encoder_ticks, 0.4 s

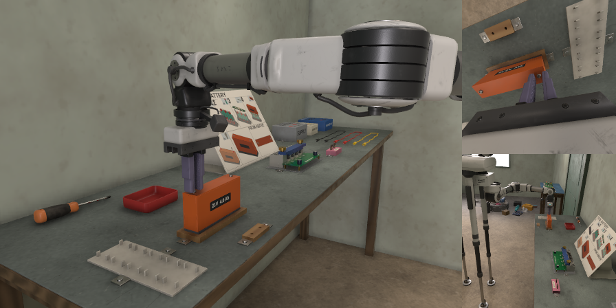R joints -70 93 90 91 87 90 163, 745 230 110, 0 0 -100, 8 100 0, 15. Torso joints 633. Base. Camera 318 763 323, 52 -82 -22, -85 -53 -1
1249,3107,3074,3087,3039,3067,3908,15,633,0,0,2048

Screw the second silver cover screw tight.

1182,3174,2998,3205,3070,3030,3849,15,633,0,0,2048
